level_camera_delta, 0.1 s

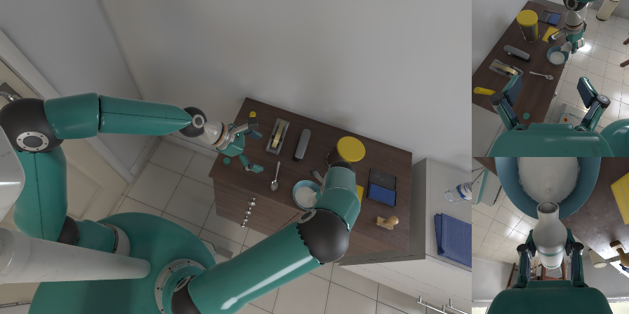R 350 823 207, 10 97 -22, 91 0 41, 45. L 102 608 322, 79 62 -1, -2 0 -100, 96. Camera 891, 5 89 45, 100 -5 0

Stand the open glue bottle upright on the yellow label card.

R500500499516500508491 L500500500500500500501
